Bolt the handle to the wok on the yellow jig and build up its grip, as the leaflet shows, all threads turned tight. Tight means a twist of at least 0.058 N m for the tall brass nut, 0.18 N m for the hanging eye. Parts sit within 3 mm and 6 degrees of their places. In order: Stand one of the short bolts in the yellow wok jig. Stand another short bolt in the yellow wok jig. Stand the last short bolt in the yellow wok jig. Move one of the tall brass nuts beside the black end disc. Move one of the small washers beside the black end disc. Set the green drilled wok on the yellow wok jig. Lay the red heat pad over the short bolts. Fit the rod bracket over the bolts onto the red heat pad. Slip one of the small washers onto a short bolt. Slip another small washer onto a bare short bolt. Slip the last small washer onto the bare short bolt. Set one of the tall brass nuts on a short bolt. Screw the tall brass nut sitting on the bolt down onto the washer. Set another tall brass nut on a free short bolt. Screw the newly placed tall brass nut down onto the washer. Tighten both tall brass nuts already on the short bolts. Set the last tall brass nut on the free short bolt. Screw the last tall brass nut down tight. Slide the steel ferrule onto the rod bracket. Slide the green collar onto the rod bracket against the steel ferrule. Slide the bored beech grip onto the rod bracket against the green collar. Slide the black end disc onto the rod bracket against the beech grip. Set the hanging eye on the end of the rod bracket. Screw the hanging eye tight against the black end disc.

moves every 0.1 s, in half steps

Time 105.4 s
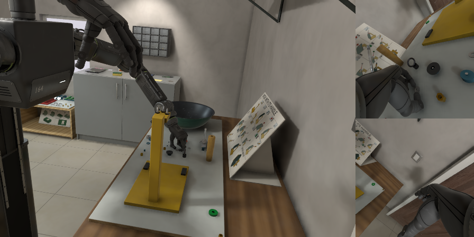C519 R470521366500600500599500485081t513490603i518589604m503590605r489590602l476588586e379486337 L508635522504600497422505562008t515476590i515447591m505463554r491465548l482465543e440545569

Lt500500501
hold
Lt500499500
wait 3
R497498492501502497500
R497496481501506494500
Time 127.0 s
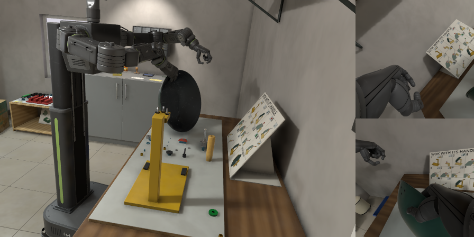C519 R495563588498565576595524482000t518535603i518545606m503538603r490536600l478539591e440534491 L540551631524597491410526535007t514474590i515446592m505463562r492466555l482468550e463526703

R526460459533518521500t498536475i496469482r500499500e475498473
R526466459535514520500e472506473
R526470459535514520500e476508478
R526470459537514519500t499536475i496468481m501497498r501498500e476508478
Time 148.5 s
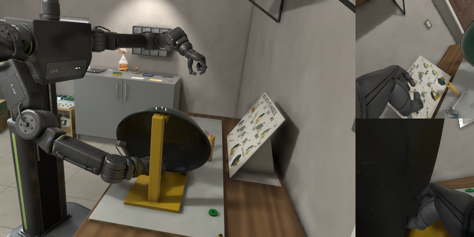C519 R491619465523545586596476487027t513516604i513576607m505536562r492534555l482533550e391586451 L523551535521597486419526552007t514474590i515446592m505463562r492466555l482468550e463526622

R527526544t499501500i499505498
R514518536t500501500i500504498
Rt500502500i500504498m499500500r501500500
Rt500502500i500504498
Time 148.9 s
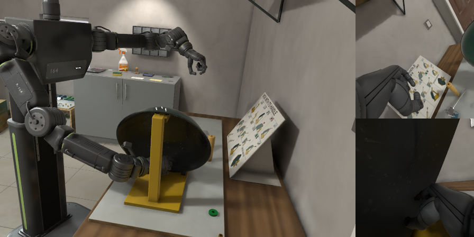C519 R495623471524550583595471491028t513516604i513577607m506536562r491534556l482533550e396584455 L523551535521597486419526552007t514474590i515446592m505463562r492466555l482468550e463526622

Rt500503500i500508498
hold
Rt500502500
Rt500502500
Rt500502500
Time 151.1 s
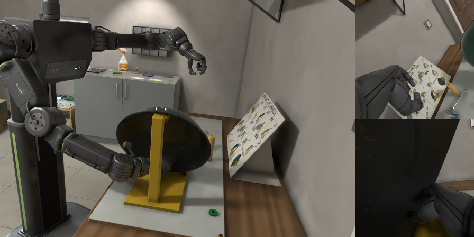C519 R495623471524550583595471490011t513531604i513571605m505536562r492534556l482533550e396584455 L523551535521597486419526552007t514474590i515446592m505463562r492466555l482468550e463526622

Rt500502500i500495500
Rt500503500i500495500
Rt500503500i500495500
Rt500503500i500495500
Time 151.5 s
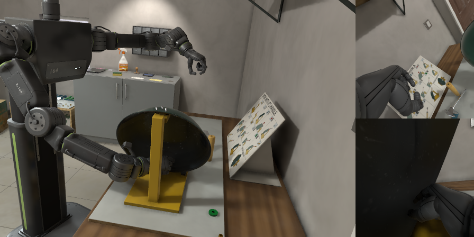C519 R495623471524550583595471490006t513533604i513566605m505536562r492534556l482533550e396584455 L523551535521597486419526552007t514474590i515446592m505463562r492466555l482468550e463526622

Rt500503500i500495500
Rt500503500i500495500
Ri500495500
Ri500495500
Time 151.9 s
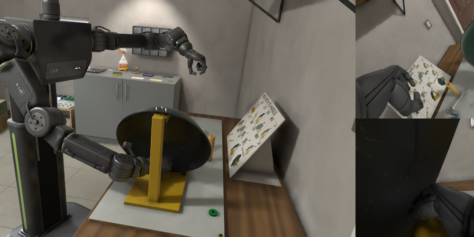C519 R495623471524550583595471490000t513537604i513560605m505536562r492534556l482533550e396584455 L523551535521597486419526552007t514474590i515446592m505463562r492466555l482468550e463526622

Ri500495500
Ri500495500
Ri500495500
Ri500495500
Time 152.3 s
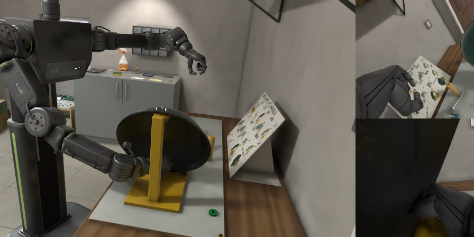C519 R495623471524550583595471490000t513537604i513554605m505536562r492534556l482533550e396584455 L523551535521597486419526552007t514474590i515446592m505463562r492466555l482468550e463526622

Ri500495500
R498498501i500494500
R498498504i501494500
R497498507i501494500
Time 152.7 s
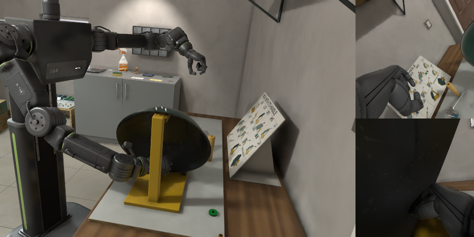C519 R496623471524550583595471490000t513537605i513548606m505536562r492534556l482533550e396584455 L523551535521597486419526552007t514474590i515446592m505463562r492466555l482468550e463526622

R498498508i501494500
R498498508t500509497i501490497
R499498510t503525487i505474486m500500498r500500498l500500498
R499500513t503526487i505474486m500500497
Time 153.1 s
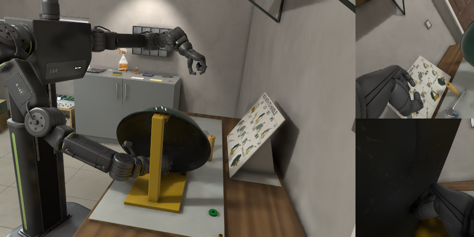C519 R496623472524550583595471490000t512537604i514543606m505536562r492534555l482533550e396585456 L523551535521597486419526552007t514474590i515446592m505463562r492466555l482468550e463526622

R499500513t504524487i505477487r500500497l501500498
R499500513t506528483i507472482m500500497l501501498
R499502513t509532479i508468477m500500497r500500498
R497500514t511533475i508468473r500500498l500500498
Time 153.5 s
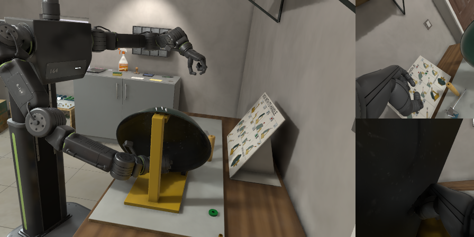C519 R496623474524550583595471490000t508549598i517527597m505538558r492534552l483533547e396585456 L523551535521597486419526552007t514474590i515446592m505463562r492466555l482468550e463526622

R498498511t510527480i505481483m500500498r500500498l500500498
R498498508t510525482i503486488m500500498r500500498
R498498508t509522484i501495496m500500498r500500498l500500498
Rt509520485m500500499r500500498l500500498
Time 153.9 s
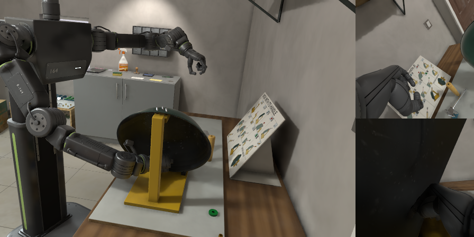C519 R496623475524550583595471490000t509554595i519519591m505541557r492534550l482533545e396585457 L523551535521597486419526552007t514474590i515446592m505463562r492466555l482468550e462526622

R499498506t508519486i502493494r500501498l500501498
R498498504i502493493m500498500
Rt507518487m500498500r499501499
Rr499501499l500501500
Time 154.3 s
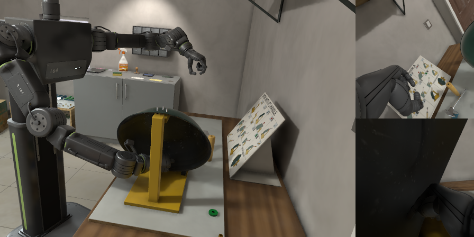C519 R496623476524550583595471491000t510555595i519518591m505543557r492535548l482534543e396586457 L523551535521597486419526552007t514474590i515446592m505463562r492466555l482468550e463526622

Ri501494494
Rr500501499
Rr500501499
hold
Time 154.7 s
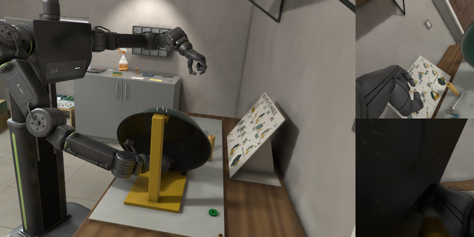C519 R496623476524550583595471491000t510555595i519518591m505543557r492536547l482535543e396586457 L523551535521597486419526552007t514474590i515446592m505463562r492466555l482468550e463526622

hold
hold
R497498502
R498498504
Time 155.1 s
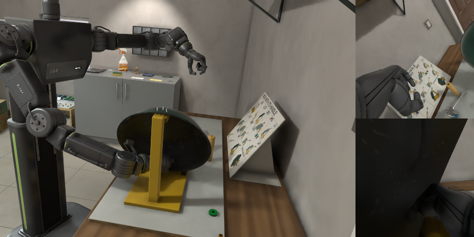C519 R496623476524550583595471490000t510555595i519518591m505543557r491536547l482535543e396586457 L523551535521597486419526552007t514474590i515446592m505463562r492466555l482468550e463526622

R497498507
hold
hold
hold
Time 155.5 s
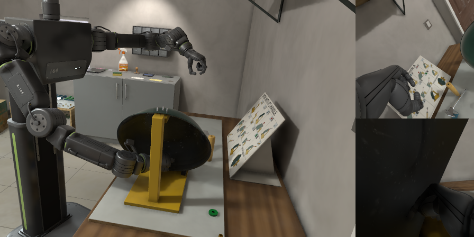C519 R496623477524550583595471491000t510556595i519518590m505543557r491536547l482535543e396586458 L523551535521597486419526552007t514474590i515446592m505463562r492466555l482468550e463526622

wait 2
R497498499
R498498497
R497498495
R496498493
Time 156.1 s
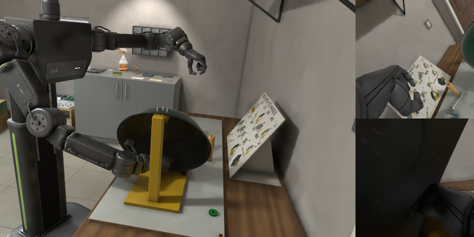C519 R496623477524550583595471491000t510556595i519518591m505543557r491536547l482535543e396586458 L523551535521597486419526552007t514474590i515446592m505463562r492466555l482468550e462526622

R496498493
R496498493
R496498493
R496498493
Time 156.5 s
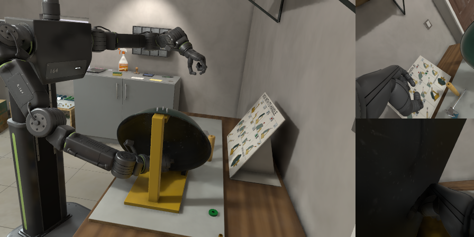C519 R496623476524550583595471490000t510556595i519518591m505543557r491536547l482535543e396586457 L523551535521597486419526552007t514474590i515446592m505463562r492466555l482468550e463526622

R496498493
R496498493
R496498491t505512492i500499499m500499499r500501498l500501498
R496496486t504505497i500505505m500500498
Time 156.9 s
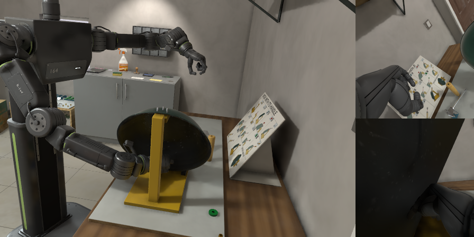C519 R496623474524550583595471490000t510555595i519519591m505544557r491536547l482535543e396585457 L523551535521597486419526552007t514474590i515446592m505463562r492466555l482468550e463526622

Rt503498501i499510508m500500498
Rt502491504i499515510m500500498r500501498l500501499
Rt501486506i498519510m500499499r500501499
Rm501497500r500499502l500499502
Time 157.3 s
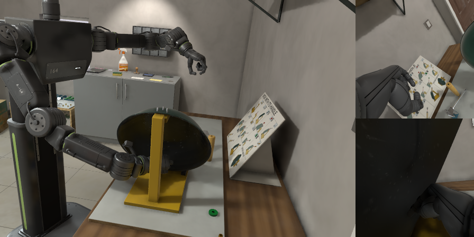C519 R496623473524550583595471490000t509550598i516528599m505544556r492537545l481537541e396585456 L523551535521597486419526552007t514474590i515446592m505463562r492466555l482468550e463526622

Ri501513506m501496501r500499504l501498503
Rm500496502r500499504l501498504
R488496493m500497501r500499503e492500488 L496506501500504500500t499507500i499494500
R472490483t502496501m500498500r500499502l500499502 L495520503503510501500t499512501i499489500
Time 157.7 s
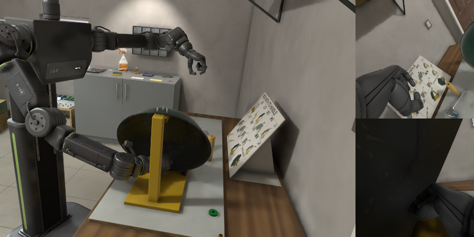C519 R496623473524550583595471490000t508544600i517537603m505539558r492535549l482535544e396585456 L523551535521597486419526553009t514475590i514445592m505463562r492466555l482468550e462526622

R448482465m500498499 L493542507504520502500t499512501i499489500
R421474449 L488562511507530503500t499507500
R400466437r500500501 L487580513507540503500
R389462430 L487590516509544503500
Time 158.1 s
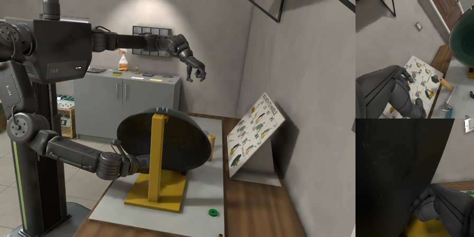C519 R487620467524551583595471490000t508543600i517537603m505537557r492535550l482534545e382590449 L522559537518597486426523563025t513486591i513434592m505463562r492466555l482468550e460528624

R386458427499500498500 L487596516509546503500
R388452426497500499500 L487598516509546503500
R408434427492506498500e400482439 L487598516509548503500
R439408430482516498500t501497501 L486598519509548503500
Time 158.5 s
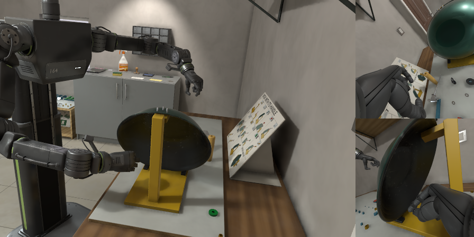C519 R469613455525552582595471490000t508543600i517538604m505537557r492535551l482534546e363590439 L520576539512598487445517582025t513487590i513434592m505463562r492466555l482468550e460531625

R468384435473524496500 L486598519509548503500
R486370440469528497500i501504502 L488598518509548503500
R491368443466528496500 L488600518511548505500
R494366444466528496500i501503501 L487598516511548505500e519532468
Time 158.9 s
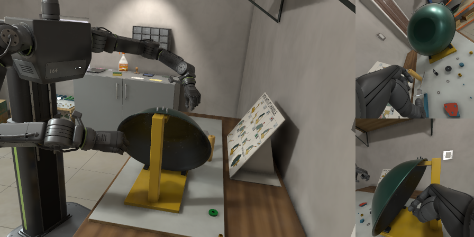C519 R463594443536564568593468482000t508542600i518539605m505537557r492535551l482534546e353581427 L518593543507599490470511595025t513487590i513434592m505463562r492466555l482468550e461536622

R494366444465530494500 L485598517509548503500
R494366444465530494500 L487596516509548503500
R493368447465530494500 L487596516509544503500
R495368448466530496500 L487596513508540502500
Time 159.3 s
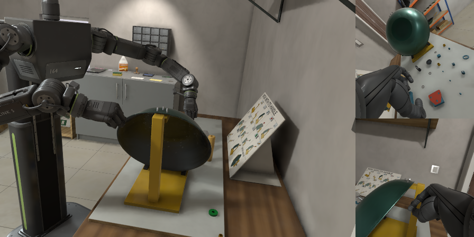C519 R463570432548576543588460473000t508541600i518540605m505537557r492535551l482534546e350571418 L516612546501600495500505600025t513487590i513434592m505463562r492466555l482468550e465543616

R496368447466530496500t502499501 L489588509507530500500
R496368447466530496500i500501500 L492572506504518499500
R495368446463530496500 L495550503
R493370447463532496500 L497526502
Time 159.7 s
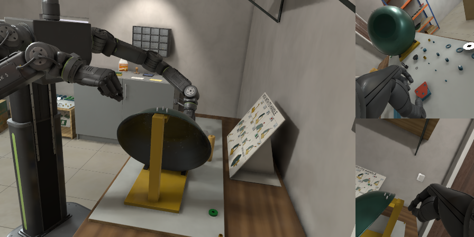C519 R463548422555581518581452467000t508541601i518540604m505537557r492535551l482534546e355562413 L515625547500600498514502599025t513487590i513434592m505463562r492466555l482468550e466550610

R495370448463532496500
R496372447465530494500
R497374449466528496500e548432482 L498498501500502500500
R497378449466528496500i499501501e533412478
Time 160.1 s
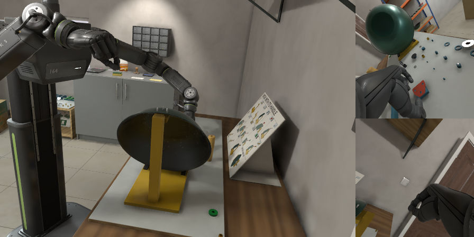C519 R463526412558581491574443464000t508541601i518540604m505537557r492535551l482534546e363552409 L515626548500600498514502599025t513487590i513434592m505463562r492466555l482468550e466551609

R497394456472526497500e523414480
R496418464476520497500e512430485
R494446477484514498500e506454491 L497498499
R495472489
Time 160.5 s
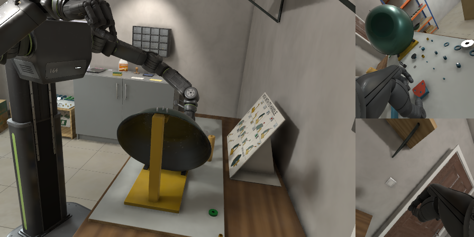C519 R463511404556578472569437464000t508541601i517541605m505537557r492535551l482534546e366540406 L515626548500600498515502599025t513487590i513434592m505463562r492466555l482468550e466551609

hold
hold
hold
L499512503
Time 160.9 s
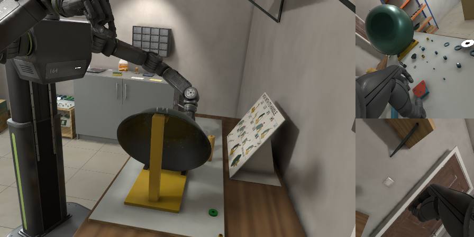C519 R462510404556577470568437464000t508541601i517541605m505537557r492535551l482534546e366538406 L515626547500600498515502599025t513487590i513434592m505463562r492466555l482468550e466551609

L499524506
Ri501500500 L499532506
L499528506
L499520503
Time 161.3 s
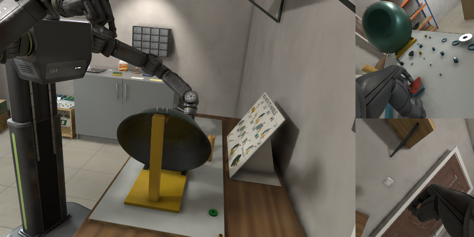C519 R462510404556577470568437464000t508541601i518541605m505537557r492535551l482534546e366538406 L515632548500600498515502599025t513487590i513434592m505463562r492466555l482468550e466553607

L499510503
hold
L498502508
L499502510
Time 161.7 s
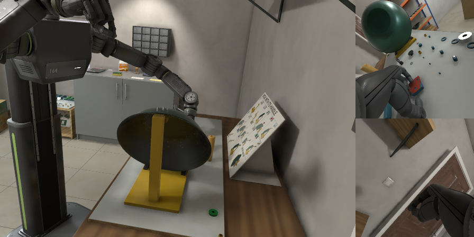C519 R462510404556577470568436464000t508541601i518541605m505537557r492535551l482534546e366538406 L515632548500600498515502599025t513487590i513434591m505463562r492466555l482468550e466554607

L500502514
L499502517
Ri499500500 L499500517i499500501
L499498513
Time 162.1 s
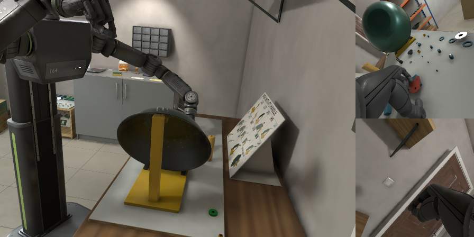C519 R462510404556577470568437464000t508541601i518541605m505537557r492535551l482534546e366538406 L515632551500600498515502599025t513487590i513434591m505463562r492466555l482468550e465554608

L499494506
L497490492
L496488483
L494490477
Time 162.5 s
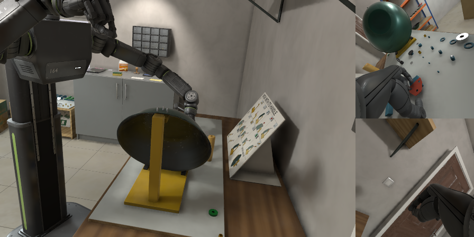C519 R462510404556577470568437464000t508541601i517541605m505537557r492535551l482534546e366538406 L515631550500600498515502599025t513487590i513434592m505463562r492466555l482468550e465554608

L493494478i500500499e509492489
L494496484e508494490
hold
hold
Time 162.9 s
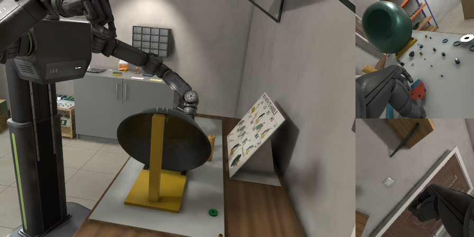C519 R462510404556577470568437464000t508541601i517541605m505537557r492535551l482534546e366538406 L515630547500600498515502599025t513487590i513434591m505463562r492466555l482468550e466552607

hold
Ri501500500
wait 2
Ri500501500 L499506503502496499500
L499514506502494499500
hold
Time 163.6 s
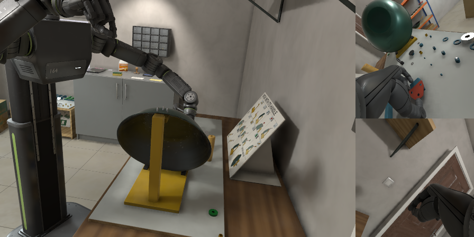C519 R462510404556577470568437464000t508541601i518541605m505537557r492535551l482534546e366538406 L515632548500600499513501599025t513487590i513434591m505463562r492466555l482468550e466553607

hold
hold
L498500501
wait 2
Lt501496500i501505501
hold
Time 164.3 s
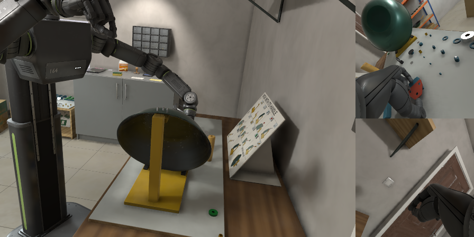C519 R462510404556577470568437464000t508541601i518541605m505537557r492535551l482534546e366538406 L515632548500600499512501599025t513487590i513434591m505463562r492466555l482468550e466553607

Ri499500500
Li500505500
R498498501 Lt500499500i500505500
Lt500499500i500505500
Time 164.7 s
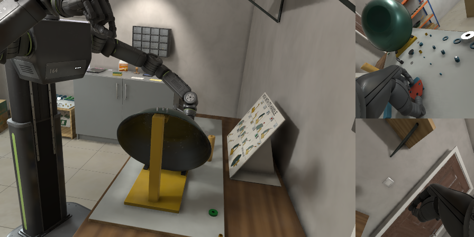C519 R462510404556577470568437464000t508541601i517541605m505537557r492535551l482534546e366538406 L515632548500600499512501599018t514483590i514440591m505463562r492466555l482468550e466553607

Lt500497500i500505500
Lt501496500i501505500
Lt500501500i500501500
Lt500498499i501503499m500500499r500500499l500499499
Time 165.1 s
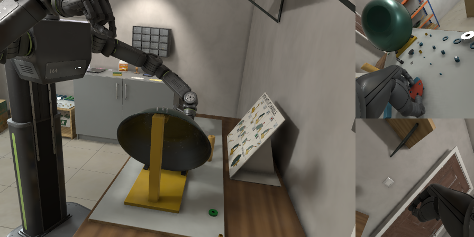C519 R462510404556577470568437464000t508541601i517541605m505537557r492535551l482534546e366538406 L515632548500600499512501599016t514482591i514442592m505463562r492466555l482468550e466553607

Lm500500497r500500497l500500498
Lt500496499i501504499
Ri501500500 Lm500500497l500500498
Lm500500497r500500498
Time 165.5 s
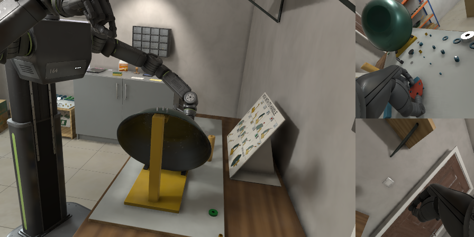C519 R462510404556577470568437464000t508541601i517541605m505537557r492535551l482534546e366538406 L515632548500600499512501599016t514481591i515442592m505463559r492466553l482467548e466553607

Ll501499498
Lm500500498r500499498
L497496499
L497480499
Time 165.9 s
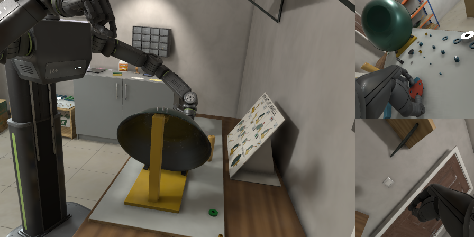C519 R462510404556577470568437464000t508541601i518541605m505537557r492535551l482534546e366538406 L515632548500600499512501599016t514481591i515442592m505463556r492466550l483466546e466553607

L497460495
Ri499500500 L494432477
L487414456
L482402433
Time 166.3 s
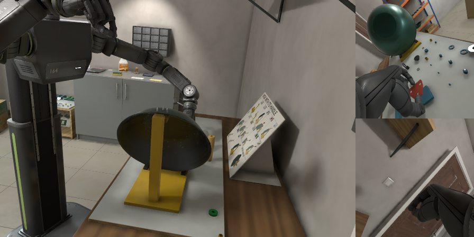C519 R462510404556577470568437464000t508541601i517541605m505537557r492535551l482534546e366538406 L514621543500600499512501599016t514481591i515442592m505463556r492466550l483466546e466549610

L480400420
L480400412e522462478
L478402409498502501500e525462469
L478402409
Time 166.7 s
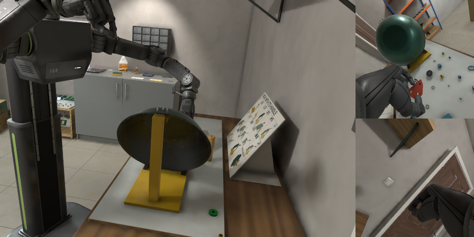C519 R462510404556577470568437464000t508541601i517541605m505537557r492535551l482534546e366538406 L511604529500600499512501599016t514481591i515442592m505463556r492466550l483466546e470542607

L475402408
L477402407500502500500
L476404406
L476408403
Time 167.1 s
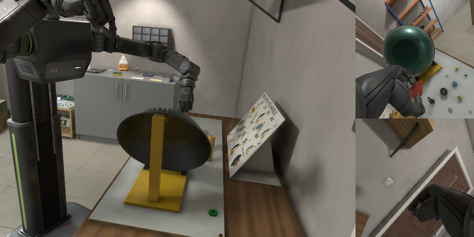C519 R462510404556577470568437464000t508541601i517541605m505537557r492535551l482534546e366538406 L507588513500600499513501599016t514481591i515442592m505463556r492466550l483466546e474537600

L475412401e526466427
L476414398e522460425
L476414398
L475414397
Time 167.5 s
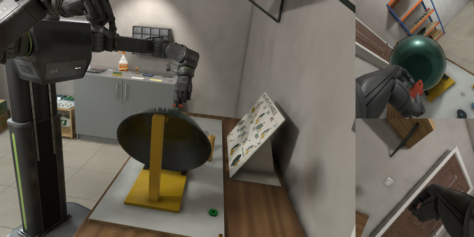C519 R462510404556577470568437464000t508541601i517541605m505537557r492535551l482534546e366538406 L503574495500600499513501599016t514481591i515442592m505463556r492466550l483466546e478530588

L475416397
Ri501500500 L471424392
L472434389e498462393
L472448382
